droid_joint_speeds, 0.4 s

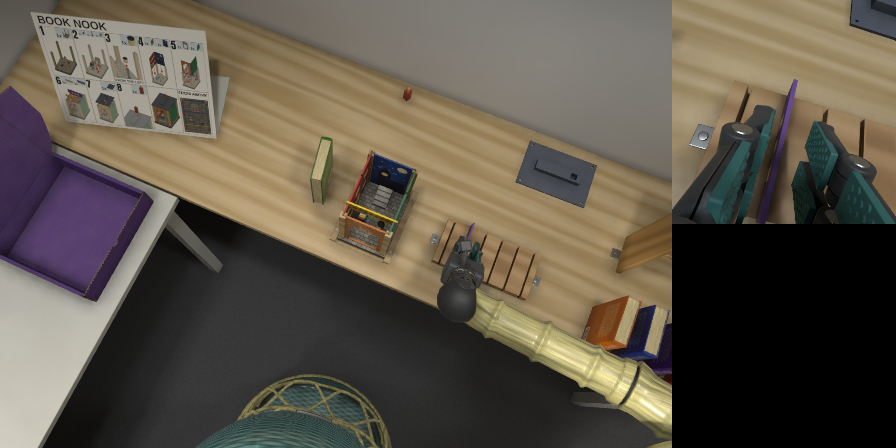R joints 62 60 83 130 15 76 94, 634 -237 93, 67 -10 -73, -14 -99 0, 25. Torso joints 764. Base. Camera 251 -23 1332, 28 8 -96, 27 -96 0

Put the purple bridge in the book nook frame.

[-0.03, -0.04, -0.01, -0.15, -0.02, -0.11, -0.01, 0.78, -0.001, 0.000, 0.000, 0.000]
